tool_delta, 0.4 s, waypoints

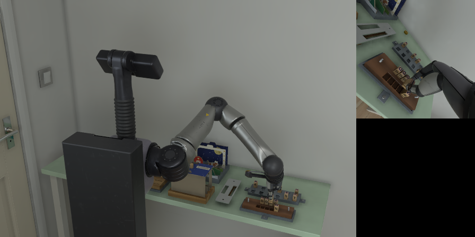R 343 835 1332, 0 100 1, 41 0 91, 4, tips 13 27 105, 13 49 105, 6 37 54, -8 35 48. Base. Camera 917, 0 36 93, 100 1 0

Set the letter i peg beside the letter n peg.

R494493524500500500496t501507498i501493498m500500500r500500500 B500500500
